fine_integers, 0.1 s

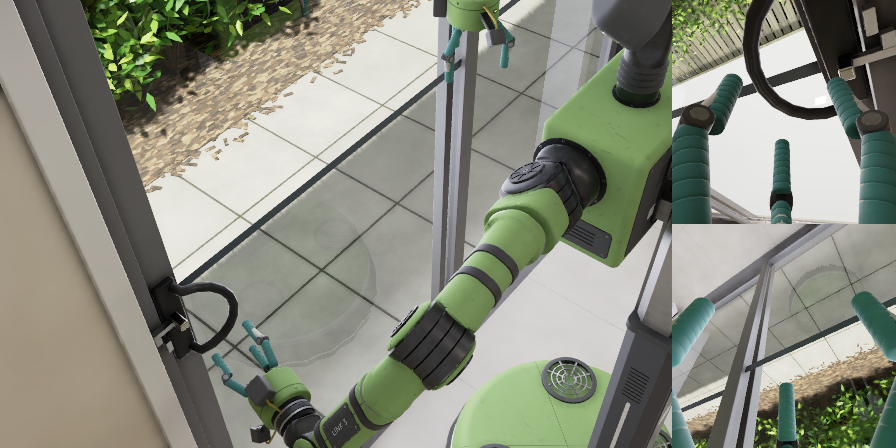R 332 24 1220, 0 0 -100, 0 100 0, 102. L 363 584 985, 97 -22 3, 22 97 -2, 70. Camera -298 972 2033, 50 -47 -73, -74 -67 -7
33183,2380,122042,-7,31406,30,10195,36252,58406,98525,1572,15348,-1921,7001

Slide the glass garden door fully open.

33257,2411,122024,-6,31411,18,10197,38565,55688,98825,2126,14083,-2531,7003
